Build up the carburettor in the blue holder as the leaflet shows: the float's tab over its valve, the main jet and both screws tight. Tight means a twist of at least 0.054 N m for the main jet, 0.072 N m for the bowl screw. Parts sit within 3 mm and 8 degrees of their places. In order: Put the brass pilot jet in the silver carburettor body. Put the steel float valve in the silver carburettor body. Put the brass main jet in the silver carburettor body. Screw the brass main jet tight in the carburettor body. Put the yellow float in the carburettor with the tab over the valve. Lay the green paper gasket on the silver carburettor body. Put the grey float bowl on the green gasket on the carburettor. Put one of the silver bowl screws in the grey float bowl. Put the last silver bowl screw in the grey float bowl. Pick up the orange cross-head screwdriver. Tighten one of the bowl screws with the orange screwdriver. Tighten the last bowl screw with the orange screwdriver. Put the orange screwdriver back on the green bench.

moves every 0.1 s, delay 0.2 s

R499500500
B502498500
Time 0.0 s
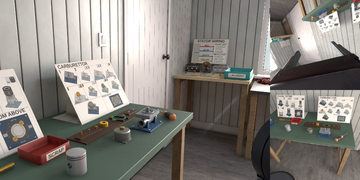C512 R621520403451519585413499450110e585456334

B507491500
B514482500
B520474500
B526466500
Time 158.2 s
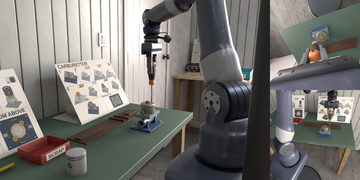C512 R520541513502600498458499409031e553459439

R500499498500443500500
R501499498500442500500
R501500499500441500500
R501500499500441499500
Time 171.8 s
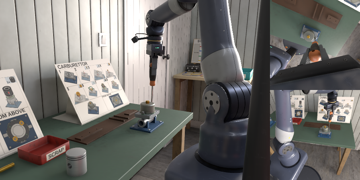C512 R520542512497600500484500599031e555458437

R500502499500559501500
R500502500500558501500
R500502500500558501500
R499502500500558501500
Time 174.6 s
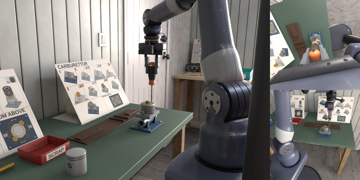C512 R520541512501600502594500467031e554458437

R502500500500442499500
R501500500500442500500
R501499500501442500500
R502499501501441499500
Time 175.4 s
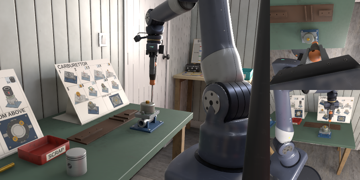C512 R520541512498600501523500597031e555458437

R500499500500445500500
R500500500500451500500
R500503500500470500500
R500505500
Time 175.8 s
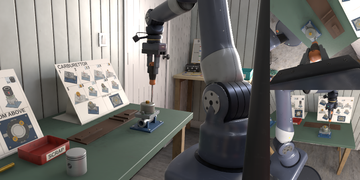C512 R520541512498600499439500580031e554459438

R500503500500498500500
hold
hold
R501502499500521500500
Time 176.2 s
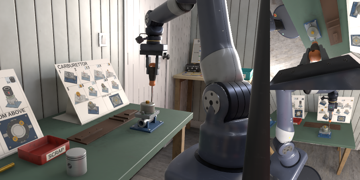C512 R520542512498600498415500552031e554459439

R501502498500541500500
R501502498500549500500
R500502499500553500500
R500502499499554501500
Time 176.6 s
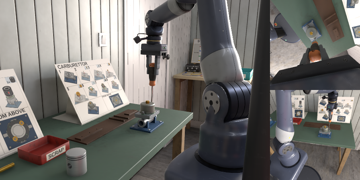C512 R520542512498600499433500574031e554459439

R500502499499554501500
R500502499500554501500
R500502499500554501500
R500502499500554501500
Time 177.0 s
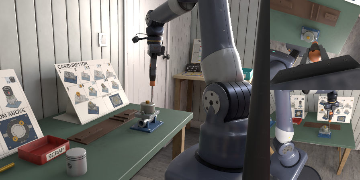C512 R520542512497600500496500600031e555458437

R499502500499554501500
R499502500499554501500
R499502500500554501500
R500502500500554501500
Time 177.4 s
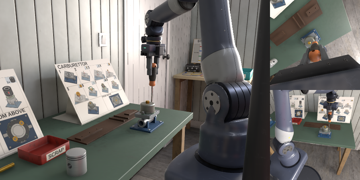C512 R520543511499600502577499564031e555458436

R500502500500554501500
R499502500500551501500
R499501500500546500500
R500499500500529500500
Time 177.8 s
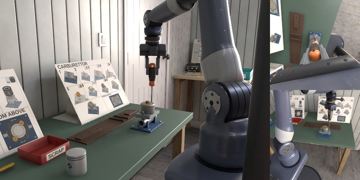C512 R520543511501600503599500489031e554458437

R501496500500508501500
R501496500500486501500
R501497500500469500500
R501499499500457499500
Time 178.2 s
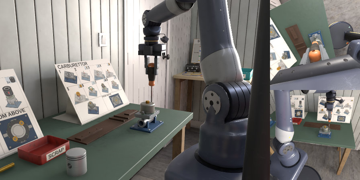C512 R519542512502600502586500449031e554458437

R501499499501449499500
R502499499501446500500
R502499500500446500500
R501500501500446499500
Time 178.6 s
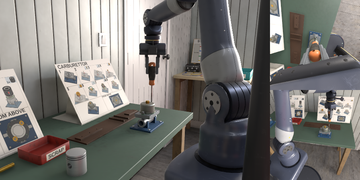C512 R520542511500600503600500509031e554458436

R501500501500446499500
R501499500500446500500
R501499500501446500500
R501500500501446499500
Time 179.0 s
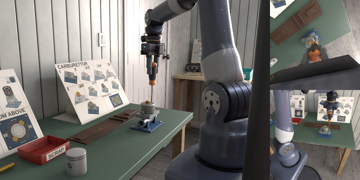C512 R520542512498600502569500572031e555458436

R501500500500447499500
R501499500500446500500
R500499501500446500500
R500499501501448500500
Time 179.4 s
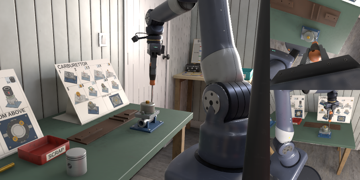C512 R520542512498600500484500599031e555458437

R500500500501453500500
R500503499500472500500
R500505500500490500500
R500504500
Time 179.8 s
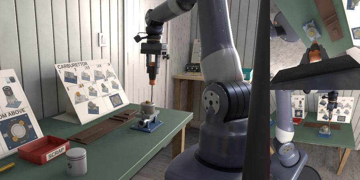C512 R520542512498600498419499559031e554459438

hold
hold
R501502500500522500500
R501502499500543500500
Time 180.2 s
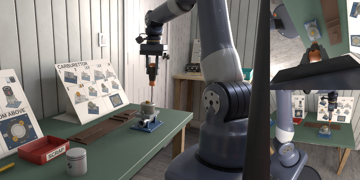C512 R520543512498600498414500552031e554459439

R501502499500552500500
R500502499500555500500
R500502499499556501500
R500502499500556501500
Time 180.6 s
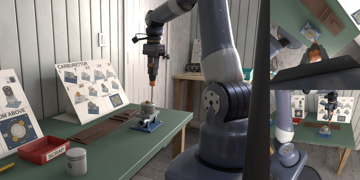C512 R520543512498600499460500592031e554459438

R500502499500556501500
R500502499499556501500
R500502500499557501500
R499502499500557501500
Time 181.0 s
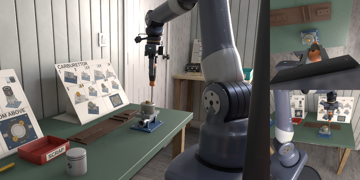C512 R520543512498600502531499595031e555458437

R499502499500556501500
R500502500499556501500
R500502500499556501500
R499502500500556501500
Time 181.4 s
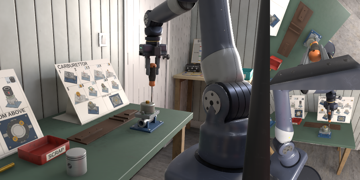C512 R520543511500600503595499530031e554458436

R499502500500556501500
R500502501499556501500
R500502501499556501500
R500501500500556501500
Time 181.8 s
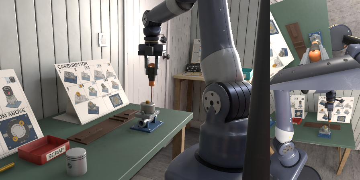C512 R519543512502600502586500449031e554458437

R500502500500548500500
R500502500500536500500
R500501500500521500500
hold
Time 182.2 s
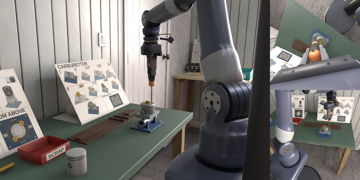C512 R519543512503600501529500404031e553459438

hold
R501494500
R501486500
R501473499
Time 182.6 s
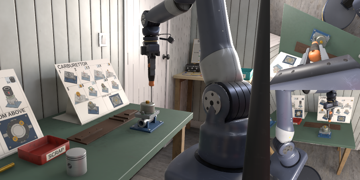C512 R519543512503600500518500402031e553459439

R501463498500497500500
R499473497499478500500
R498481496499459500500
R497486494499450501500
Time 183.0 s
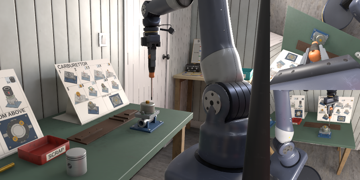C512 R519533512503600500519500402031e554458436

R497489494498448501500
R497491494499446500500
R496492493499446500500
R496494491499447500500
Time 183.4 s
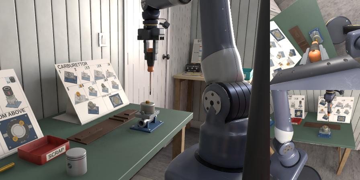C512 R518526510502600500584498446031e555457434

R495495491499447501500
R495497491499446501500
R496498492499446501500
R496499491500446501500
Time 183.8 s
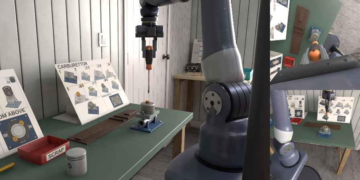C512 R515524506501600499597500524031e555457432

R496500490500447501500
R496501490500446501500
R496502491500446501500
R496503490500447501500
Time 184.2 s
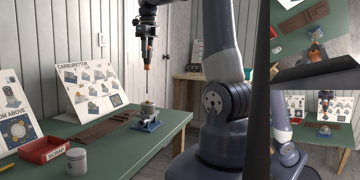C512 R514523502500600499557501582031e555456430

R496505490501447501500
R497507491501447501500
R498509491501446501500
R498512492500450502500
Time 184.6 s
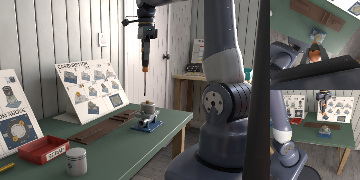C512 R512525498499600498480502598031e556455427

R498516493500456501500
R499519496501473501500
R500520499500490501500
R501515500
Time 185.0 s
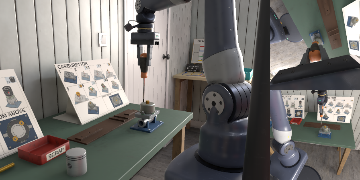C512 R510531495499600497418500557031e556455426

R500510500
hold
hold
hold
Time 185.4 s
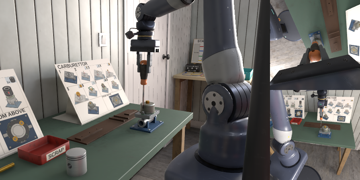C512 R510538495498600497413500550031e556456427

R501500500
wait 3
R501505499
R501511499
R500510500
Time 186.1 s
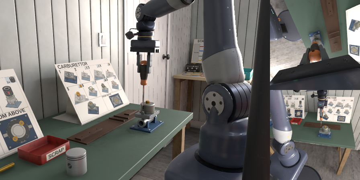C512 R510538495498600497413500550031e555456427

R500506500
hold
hold
R500503500500500500500
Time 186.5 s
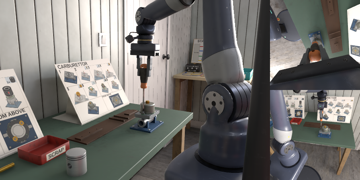C512 R510542494498600498413500550031e555456428

hold
R500502500500503500500
R501502500500521500500
R501502499500541500500
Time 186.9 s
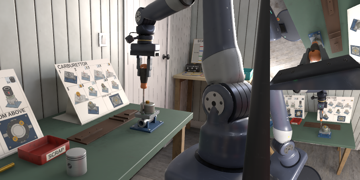C512 R510542494498600498414500551031e555456428

R501502499500553500500
R500502499500556500500
R500502500499557500500
R500502500499558501500
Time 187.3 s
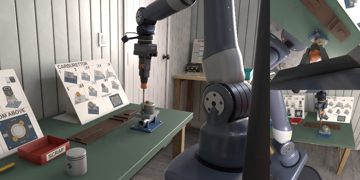C512 R510542494497600499460500592031e556455427

R500502500500558501500
R500502499500557501500
R500502500500558501500
R500502500500558501500
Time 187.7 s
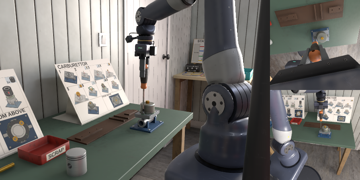C512 R510542494498600501544500590031e556455426

R499502501500557501500
R499502501500557500500
R500502501500558500500
R501502501500558501500
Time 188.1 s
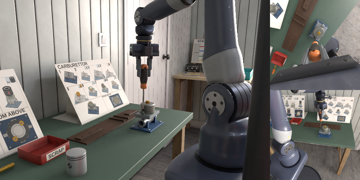C512 R510542494500600502597499523031e556455426

R501502501500558501500
R500502501500558500500
R500502501500557500500
R501502501500557500500
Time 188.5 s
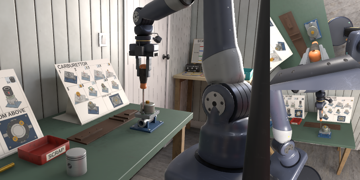C512 R510542494501600502586500449031e555456427

R501502501500558500500
R501502501500558500500
R501502501500556500500
R501501500500549500500
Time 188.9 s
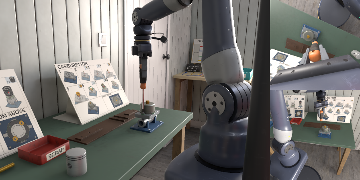C512 R510542494503600499506499400031e554456428

R501499500500531500500
R501496500500508500500
R501495500500485500500
R500497500501466500500
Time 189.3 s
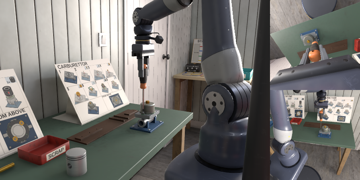C512 R510542494502600498452500412031e554456429

R500499500501453499500
R500500499500445499500
R501500499500442500500
R501499499500443500500
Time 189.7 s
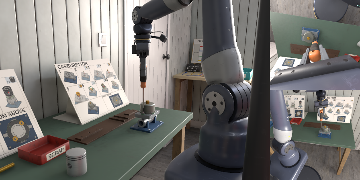C512 R510541494503600500505500400031e554456428

R501499499500442500500
R501500499500441500500
R501500500500442500500
R501499500501442500500
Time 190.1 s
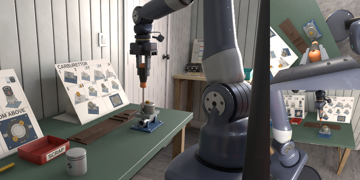C512 R510541494502600502580500440031e555456427

R501499500501441499500
R501499499501442499500
R501500500500443500500
R501500500500442500500
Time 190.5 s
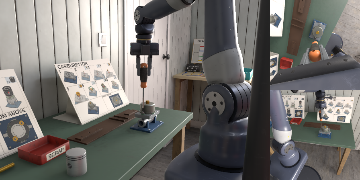C512 R510541494500600503597499525031e556455426

R501500500500442499500
R501499500501442499500
R501499500501441500500
R501499500500442500500
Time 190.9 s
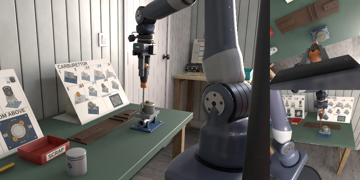C512 R510541494498600501542500591031e556455426

R501500501500442499500
R500500501501443500500
R500499500501444500500
R501500500500450500500
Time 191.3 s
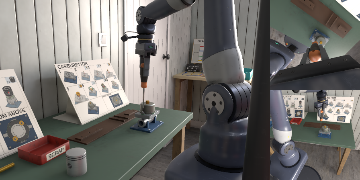C512 R510541494498600499456500590031e556455427

R500503500500470500500
R500505500500489500500
hold
R501502500
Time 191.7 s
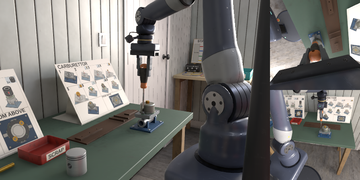C512 R510542494498600498414500551031e555456428

hold
hold
R500502499500522500500
R500502499500545500500
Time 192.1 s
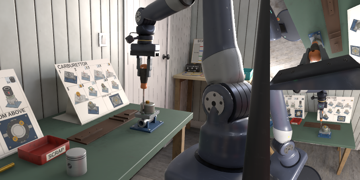C512 R510542494498600497413500550031e555456428

R501502499500554500500
R501502499500557501500
R500502500499558501500
R500502500499558500500
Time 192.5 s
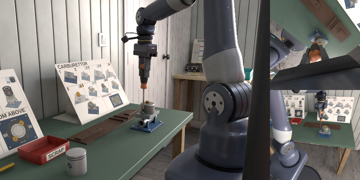C512 R510542494497600499460499591031e555456427

R500502500500558500500
R500502499500558501500
R500502500500558501500
R500502500500559501500
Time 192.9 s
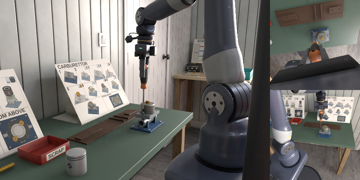C512 R510542494498600502544499590031e556455426

R500502500500559501500
R500502501500558501500
R500502501499559500500
R500502501500558500500
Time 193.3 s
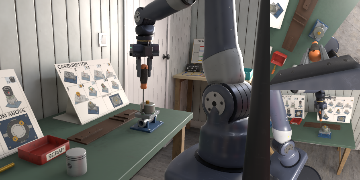C512 R510542494499600503594500534031e556455426

R500502500500558500500
R500502501500558501500
R500502501500558501500
R500502501500558500500
